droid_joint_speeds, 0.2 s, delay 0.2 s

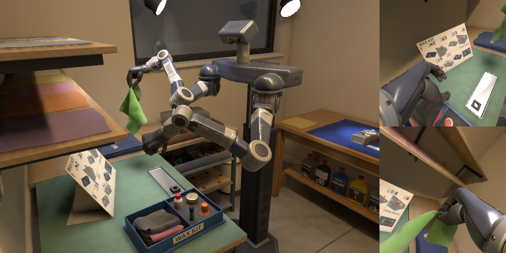R joints -25 92 50 115 -58 -88 -49, 469 -400 1282, 37 -23 -90, 77 -47 43, 0, tips 14 35 125, 19 49 125, 6 48 126, -10 43 56, -22 42 51. L joints 33 67 -57 84 77 -77 16, 547 56 1092, -22 -36 -91, -85 52 0, 34, tips 15 -22 124, 24 -71 125, 6 -71 125, -9 -40 66, -21 -39 60. Torso joints 637. Base. Camera 955 988 1576, -49 -80 -35, -85 53 -3

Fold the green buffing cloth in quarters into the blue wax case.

[0.00, 0.00, 0.00, 0.00, 0.00, 0.00, 0.00, 1.00, 0.000, 0.000, 0.000, 0.000, 0.000, 0.000, 0.000, 0.000, 0.000, 0.000, 0.000, 0.000, 0.000, 0.000, 0.000, 0.00, 0.00, 0.00, 0.00, 0.00, 0.00, 0.00, 0.64, 0.000, 0.000, 0.000, 0.000, 0.000, 0.000, 0.000, 0.000, 0.000, 0.000, 0.000, 0.000, 0.000, 0.000, 0.000, 0.000, 0.000, 0.000, 0.00]
